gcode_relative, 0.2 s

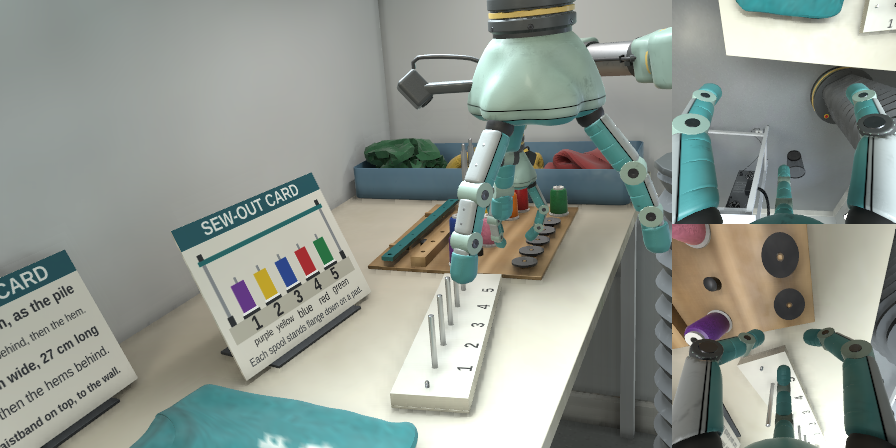R 343 -348 84, 1 0 -100, -25 97 0, 51, tips 0 -34 146, 29 17 147, -29 16 147. L 554 318 321, 0 0 -100, 0 -100 0, 142, tips 0 82 147, 71 -41 147, -71 -41 147. Camera 753 822 506, -9 -95 -29, -99 12 -11

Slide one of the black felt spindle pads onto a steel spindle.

T1 G91 G1 X-16.9 Y-10.8 Z-14.3 A0.0 B0.4 C1.5 S51.4
